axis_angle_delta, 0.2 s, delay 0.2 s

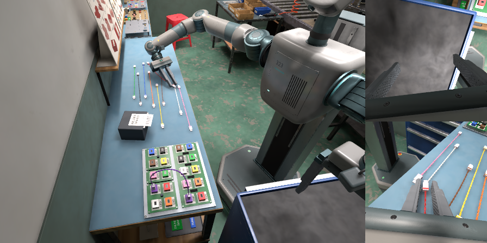R 374 -533 822, -13 82 -56, 99 16 0, 25. L 452 398 1064, 0 0 -100, 0 -100 0, 128. Base. Camera 805 403 1509, -33 -63 -70, -88 47 -1

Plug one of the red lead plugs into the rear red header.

right position: 0.0 0.1 0.0; gripper: 0.0
left position: 0.0 0.0 0.0; rotation: -0.94 0.35 -0.02 0.1
base: 0.0 0.0 0.0
